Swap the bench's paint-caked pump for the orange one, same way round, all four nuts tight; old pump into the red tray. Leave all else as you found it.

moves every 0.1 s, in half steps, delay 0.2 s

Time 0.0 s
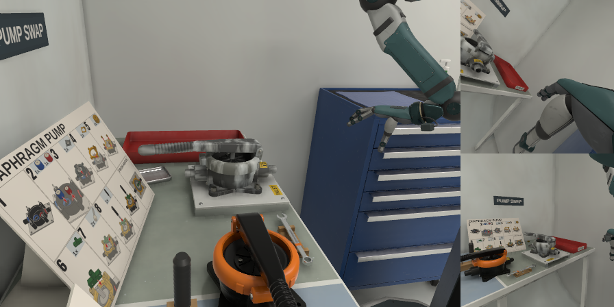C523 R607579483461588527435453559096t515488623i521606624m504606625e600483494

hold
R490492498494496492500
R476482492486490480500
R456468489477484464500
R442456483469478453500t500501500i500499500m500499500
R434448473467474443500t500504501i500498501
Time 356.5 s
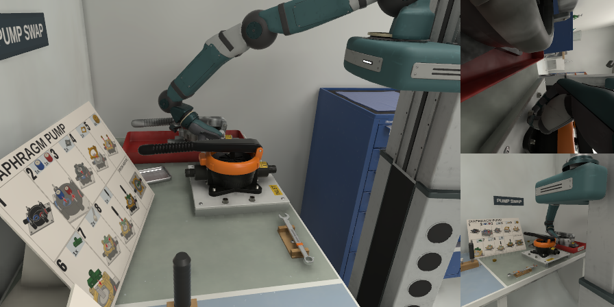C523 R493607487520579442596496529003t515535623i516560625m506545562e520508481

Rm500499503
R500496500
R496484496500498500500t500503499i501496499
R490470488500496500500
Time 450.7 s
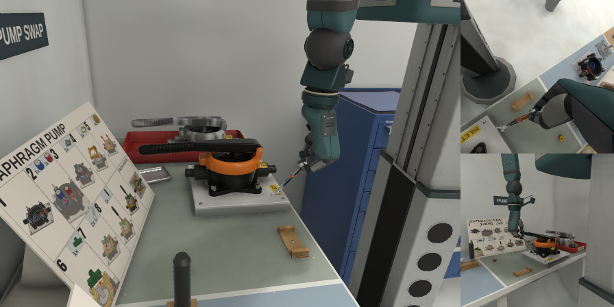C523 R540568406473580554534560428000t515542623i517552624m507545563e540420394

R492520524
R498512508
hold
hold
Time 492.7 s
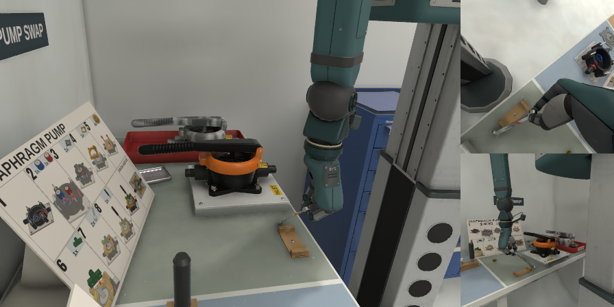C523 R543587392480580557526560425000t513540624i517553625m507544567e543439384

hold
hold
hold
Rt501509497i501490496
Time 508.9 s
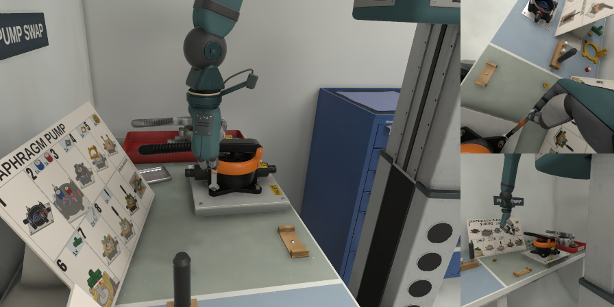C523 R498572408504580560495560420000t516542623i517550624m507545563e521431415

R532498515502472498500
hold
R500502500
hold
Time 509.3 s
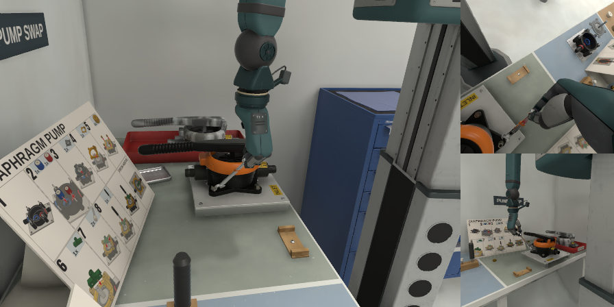C523 R512571412479580556527560425000t516542623i517550624m507545563e525425411

R500498502500502500500
hold
Rt505528486
hold
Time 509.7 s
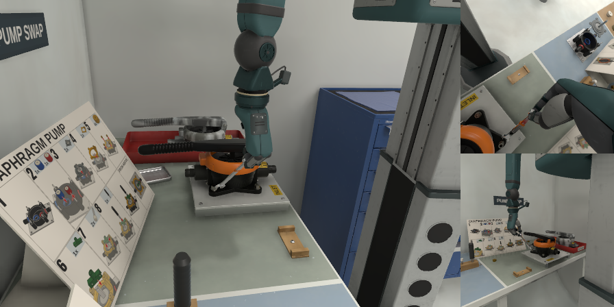C523 R512571412480580557527560425000t516542623i517550624m507545563e525425411

R502500502500498500500
R504500520504480492500
R505502536508464482500
R501506534506470484500
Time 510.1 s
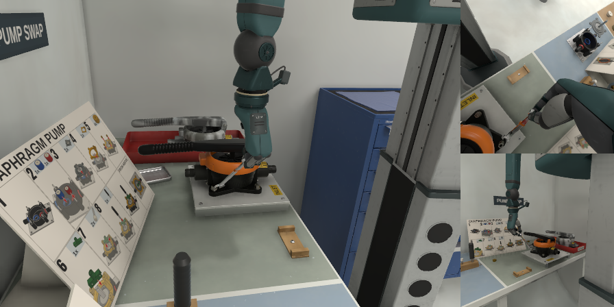C523 R512571412480580557527560425000t516542623i517550624m507545563e525425411

R494512520
R486510500502506498500t504527487i506472483
R478506486502520500500
R445508471504548502500
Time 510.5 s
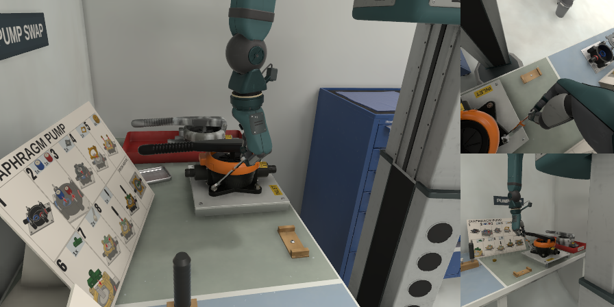C523 R511573418477580556545559434000t515542623i517550624m507545563e522427414

R411510462506574504500
R377512470508596504500
R360512496508608504500
R360510528508614506500
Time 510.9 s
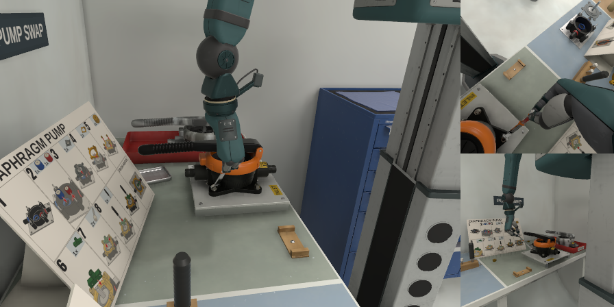C523 R499575412500577563516563424000t515542623i517550624m507545563e521433414

R373508556508614506500
R391506578508614506500t503527487i506472482
R412506598508614504500
R434504615508616504500
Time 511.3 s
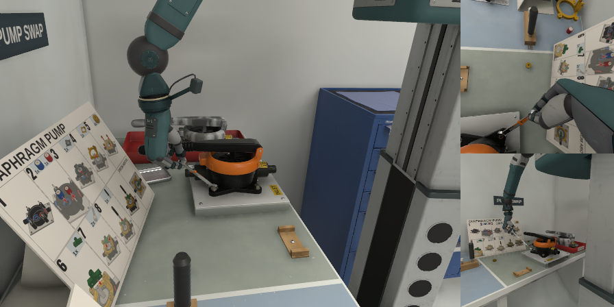C523 R473576418547574549456567440000t515542623i517550624m507545563e514448426

R458504621508610502500
R483502578506570502500
R496498524502522502500
R494488490
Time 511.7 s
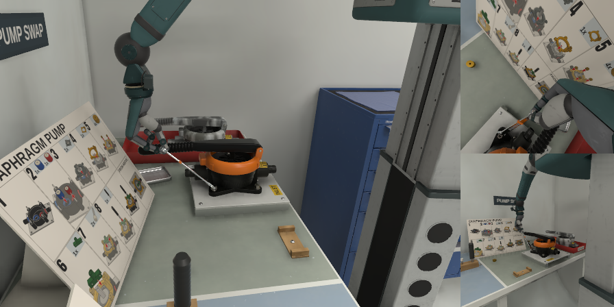C523 R462577439568573505427568494000t514542623i517550624m507545563e510457444

R488478480500490502500
R507470436498456510500
R546468383496414518500
R584476361496390514500
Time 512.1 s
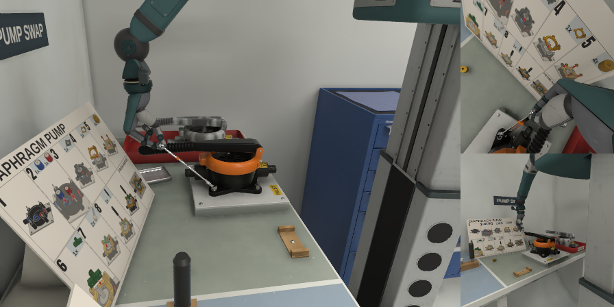C523 R460574438567574506426567493000t514542623i517550624m507545563e510456446

R606488376498386506500
R622498408500386500500
R635500442500388500500
R643502469502388498500
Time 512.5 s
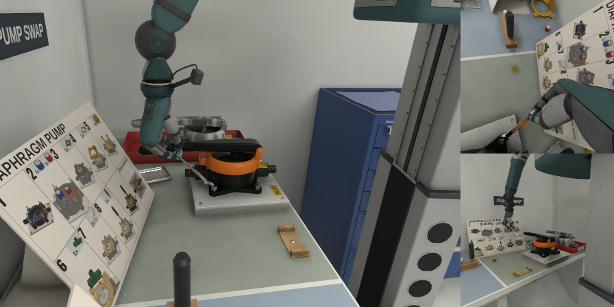C523 R477571413539580546448560439000t513542623i517550624m507545563e514439427

R648502497502388498500
R643502530502388498500t504527487i506471482
R629502556502394500500
R581500549502428498500
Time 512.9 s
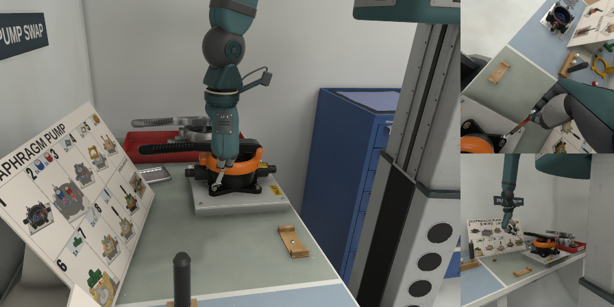C523 R504571409493580560508560421000t513542623i517550624m507545563e522428413

R530500521502470498500
R502500502
hold
R498498500500502500500
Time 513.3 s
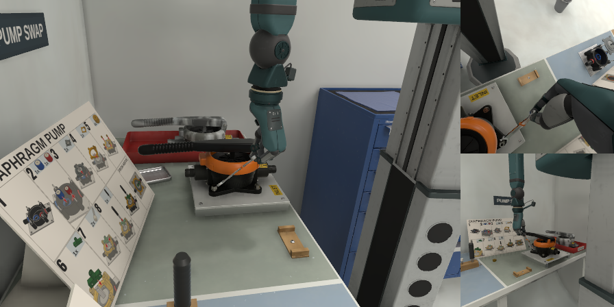C523 R517571416469580552541560431000t512543623i517550624m507545563e525424411

R480490482500512500500
R461482459500524500500
R475484436500534500500
R511492430500538500500
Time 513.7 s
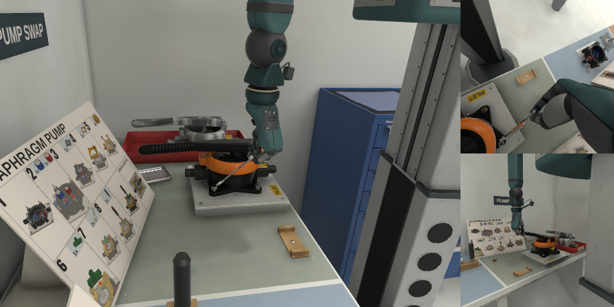C523 R515570414473580554537560429000t512543623i517550624m507545563e525423411

R551504435500534500500
R577516447500528502500
R587522454500524500500
R585522458500524500500
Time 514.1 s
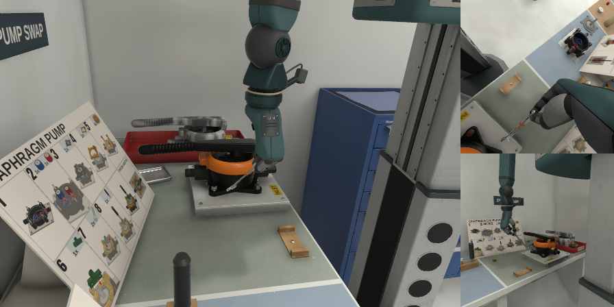C523 R517569402485580558520560423000t512543623i517550624m507545563e530423404

R583526463500522500500
R577530469498520502500
R552544477500514500500
R526556490500506500500
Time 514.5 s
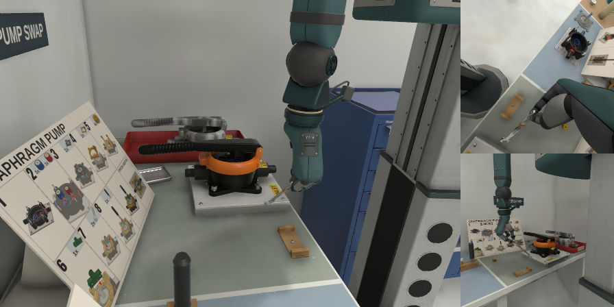C523 R538574392496580560505560420000t511543623i517550624m507545563e539426392

R508552498500502500500
R502536500
R500518500
hold
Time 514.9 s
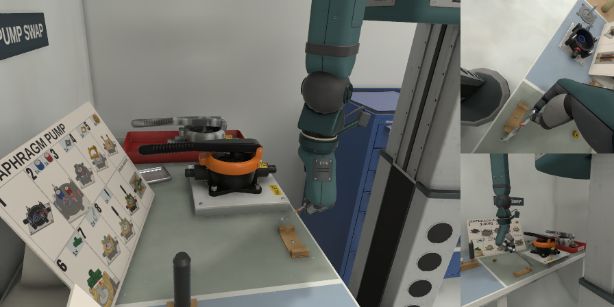C523 R543584390499580560501560420000t511543623i517550624m507545563e542436386

hold
hold
R500500496t503515494i503483491
R504504488t500501500i500498500
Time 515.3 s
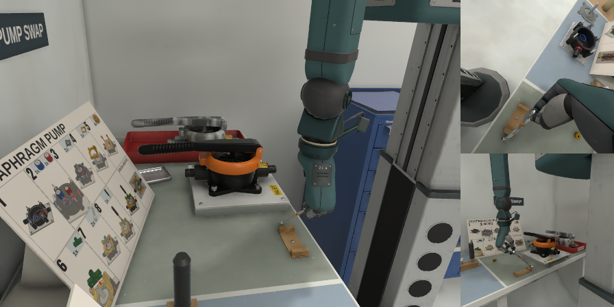C523 R543586390499580560501560420000t511543623i517550624m507545563e542439385

R506520478t500498500i500502500
R506538472t501500500i500501500
R505550470t501498499i500502499
R508554472t501500500i500499500
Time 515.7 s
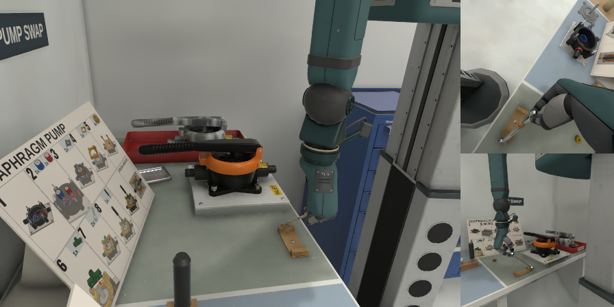C523 R544589387499580560501560420000t510541623i517552625m507545563e543440384

R506556478t503491501i499507500m500499503
R506556484t505490501i499509500m500498504
R504554490t506486501i498513500m500499507
R502550494t503492500i498508500
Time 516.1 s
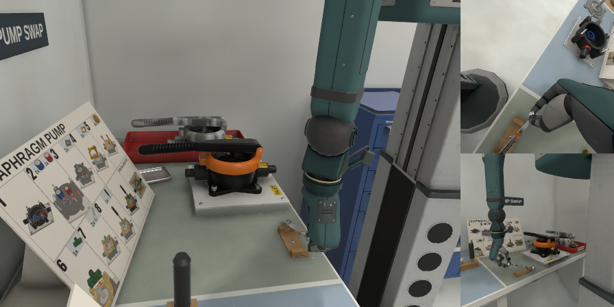C523 R545600382499580561502561420000t511536623i517557625m507545564e546452381

R500540498t501494500i499506500
R500528500t500498500i500503500m499500502
R500518500m499500502
R502512500
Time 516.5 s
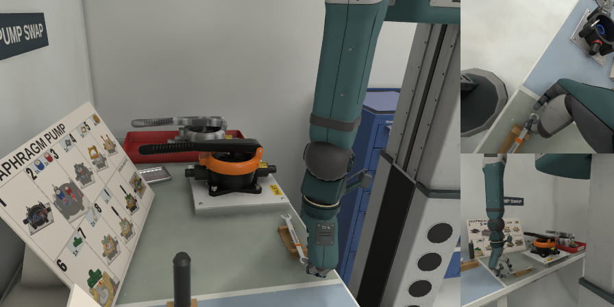C523 R545609381499580561501561420015t515526624i515567625m507544570e547462381

R502506490m500500502
R502500480m500500502
R500496472
R500490472m500500502
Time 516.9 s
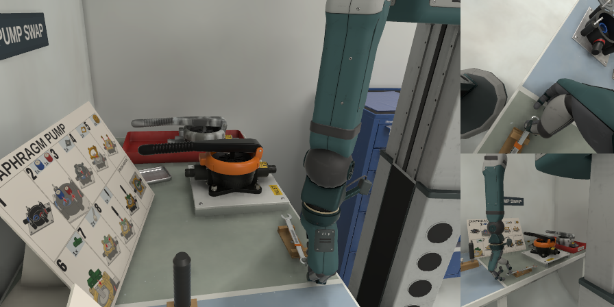C523 R545612380499580560501560420017t515525624i515569625m506544572e548465381

R500472480
R500454488
R500444492
R500444492
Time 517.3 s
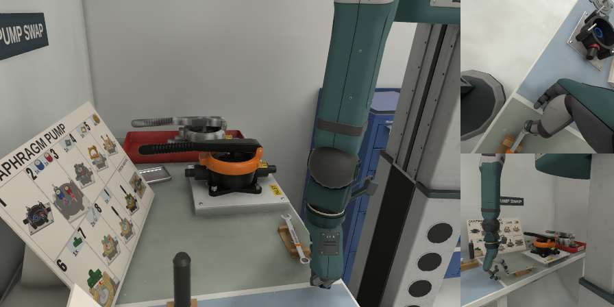C523 R545608374499580560501560420017t515525624i515569625m506544574e550463379

R500454494500500500500
R500468496
R500484498
hold
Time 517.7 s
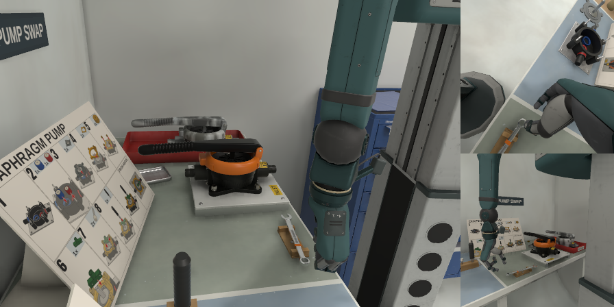C523 R545598373499580560501560420017t515525624i515569625m506544574e550452378

hold
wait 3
R500502502
hold
hold
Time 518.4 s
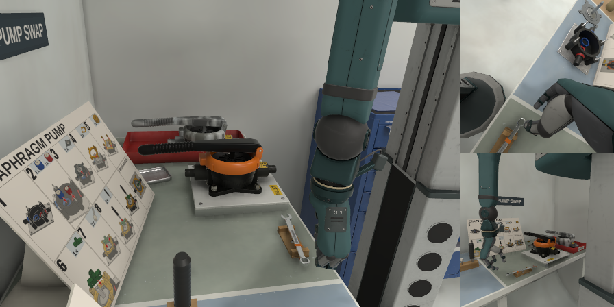C523 R545596373499580560501560420017t515525624i515569625m506544574e550450378

hold
R504500510500468500500
R506500520500436500500
R508498526500420500500
R508498526500426500500
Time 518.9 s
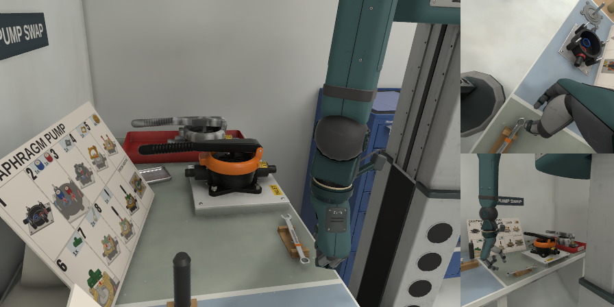C523 R545597373494580560507560420017t515525624i515569625m506544574e551450378

R506500518500454500500
R502500506500482500500
hold
hold
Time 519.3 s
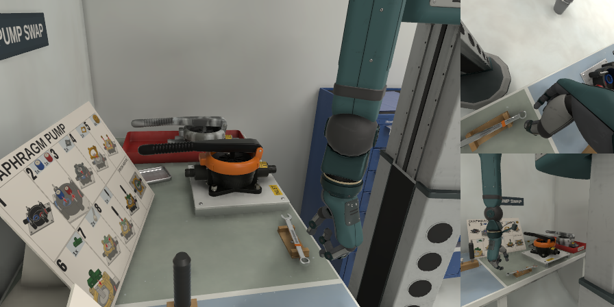C523 R546597378467580550543560433017t515525624i515569625m506544574e552449377

hold
R498512502
R496524504
R496536506
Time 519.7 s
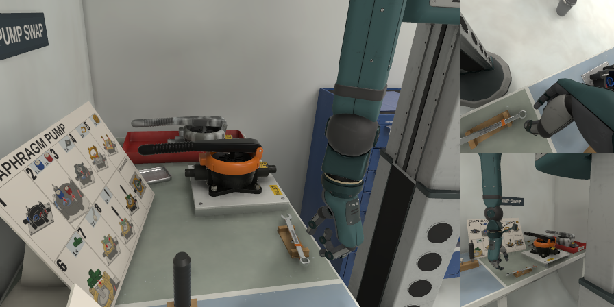C523 R546597378466580550544560433017t515525624i515569625m506544574e552449377

R496542506500498500500
R496546508
R496546508
R494538510
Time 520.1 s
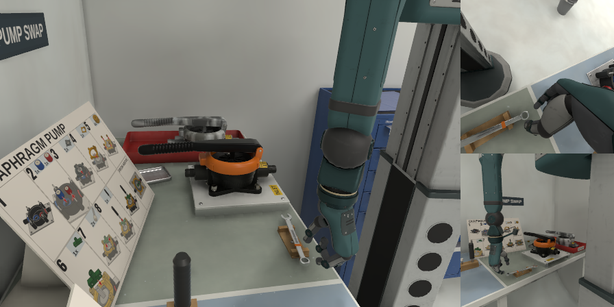C523 R545603379466580550545560434017t515525624i515569625m506544574e551456377

R490528514
R488516516500498500500
R488506518
R488500518
